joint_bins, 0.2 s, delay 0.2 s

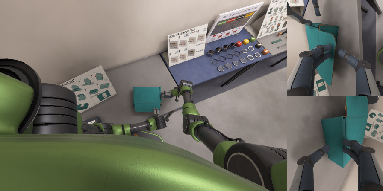R joints -5 18 51 9 -71 -103, 504 -66 73, -19 73 -66, -17 64 75, 32, tips 0 -23 145, 12 27 147, -12 27 147. L joints -61 -7 83 -8 -74 79, 347 -22 76, 72 20 -66, -64 -17 -75, 15, tips 0 16 144, 12 -16 146, -12 -16 146. Torso joints 834. Base. Camera 86 12 1015, 37 9 -92, 24 -97 0

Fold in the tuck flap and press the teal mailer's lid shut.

128 128 128 128 128 128 35 128 128 128 128 126 127 128 126 128 129 131 117 124 137 128 21 128 128 128 128 129 128 128 128 128 128 128 128 128
